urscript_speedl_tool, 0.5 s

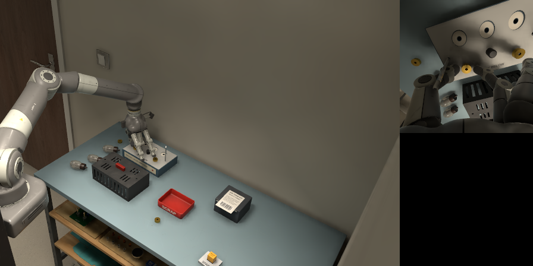R -196 1195 1528, 4 100 -6, 58 -7 -82, 30, tips 0 -27 175, 30 121 160, 0 26 178, -30 121 160. Base. Camera 1272, 5 58 81, 100 -9 0

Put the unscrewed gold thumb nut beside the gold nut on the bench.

speedl(in_tool([-0.001, 0.001, 0.000, 0.00, 0.00, 0.01]), a=5)
rq_move(225)
set_thumb([0.000, 0.013, 0.001])
set_index([0.000, 0.007, -0.005])
set_middle([0.000, -0.014, 0.000])
set_ring([0.000, 0.006, -0.004])
set_base([0.000, 0.000, 0.000])
